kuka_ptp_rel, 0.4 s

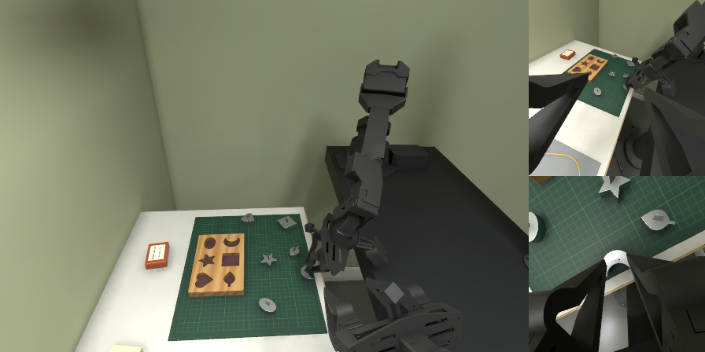R joints 71 39 82 151 -60 97, 305 -24 34, 41 -10 -91, -19 -98 2, 25. L joints 31 -20 148 107 37 48, 293 195 226, 34 -87 -35, -94 -33 -10, 66. Camera 406 459 574, 1 -85 -53, -100 -1 0

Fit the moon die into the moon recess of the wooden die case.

R: PTP_REL {A1 0.03, A2 0.81, A3 0.48, A4 -0.09, A5 1.50, A6 0.72}
